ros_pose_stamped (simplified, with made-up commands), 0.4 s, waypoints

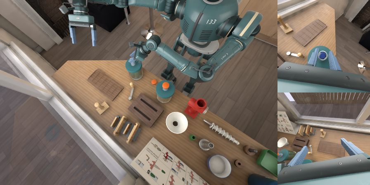R 613 -385 403, 64 29 -71, 41 -91 -1, 110. L 468 -229 215, 34 -61 -71, -88 -48 0, 33. Base. Camera 754 185 885, -18 -32 -93, -63 77 -14
right_pose: {position: {x: 0.6133, y: -0.3854, z: 0.4028}, orientation: {x: -0.904, y: -0.193, z: -0.372, w: 0.083}}
right_gripper: {position: 0.1100}
left_pose: {position: {x: 0.4678, y: -0.2292, z: 0.2152}, orientation: {x: 0.797, y: -0.471, z: 0.325, w: 0.192}}
left_gripper: {position: 0.0326}
base: {forward: 0.0000, left: 0.0000, turn_left: 0.000}

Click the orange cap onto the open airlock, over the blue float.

right_pose: {position: {x: 0.6132, y: -0.3853, z: 0.4031}, orientation: {x: -0.904, y: -0.193, z: -0.372, w: 0.083}}
left_pose: {position: {x: 0.4636, y: -0.2200, z: 0.2404}, orientation: {x: 0.805, y: -0.457, z: 0.329, w: 0.186}}
left_gripper: {position: 0.0356}
base: {forward: 0.0000, left: 0.0001, turn_left: 0.000}
